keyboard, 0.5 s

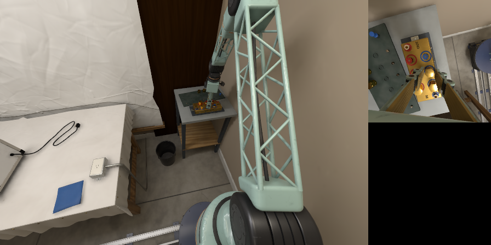R 211 772 852, 0 100 0, -18 0 -98, 38. Camera 859, 0 77 64, 100 0 0

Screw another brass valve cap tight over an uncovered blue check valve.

> q43
